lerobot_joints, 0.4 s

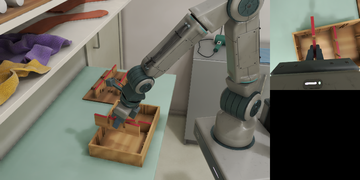R joints -33 11 -31 127 -20 24 51, 505 -15 963, 35 -21 -91, -50 -86 1, 7. Torso joints 477. Base. Camera 523 726 1561, -10 -84 -53, -99 12 -1
{"j1.pos": -33.0, "j2.pos": 11.0, "j3.pos": -30.6, "j4.pos": 127.2, "j5.pos": -20.1, "j6.pos": 24.4, "j7.pos": 51.1, "grip.pos": 6, "t1.pos": 476.8, "forward.pos": 0.0, "left.pos": 0.0, "turn_left.pos": 0.0}

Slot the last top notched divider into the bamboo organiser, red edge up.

{"j1.pos": -34.7, "j2.pos": 10.2, "j3.pos": -28.1, "j4.pos": 128.6, "j5.pos": -20.5, "j6.pos": 22.9, "j7.pos": 49.5, "grip.pos": 0, "t1.pos": 476.8, "forward.pos": 0.0, "left.pos": 0.0, "turn_left.pos": 0.0}
